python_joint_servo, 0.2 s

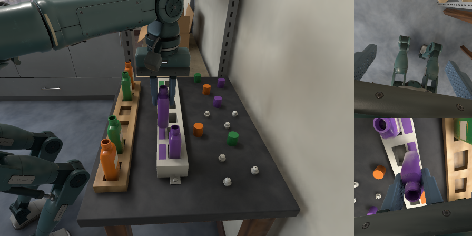R joints 25 110 -23 89 -71 93 -56, 319 -582 140, 0 2 -100, -74 67 1, 28. L joints 151 25 -120 87 -38 97 -130, 398 124 319, 0 0 -100, 0 -100 0, 110. Torso joints 252. Base. Camera 16 -906 420, 59 54 -60, 69 -72 3
right.servo_j([0.434, 1.917, -0.399, 1.557, -1.240, 1.630, -0.976])
right.gripper.move(0.028)
left.servo_j([2.633, 0.433, -2.088, 1.512, -0.656, 1.694, -2.263])
left.gripper.move(0.110)
torso.move(0.252)
base.move(0.000, 0.000, 0.000)

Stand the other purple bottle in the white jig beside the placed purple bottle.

right.servo_j([0.350, 1.859, -0.326, 1.459, -1.295, 1.632, -1.023])
right.gripper.move(0.022)
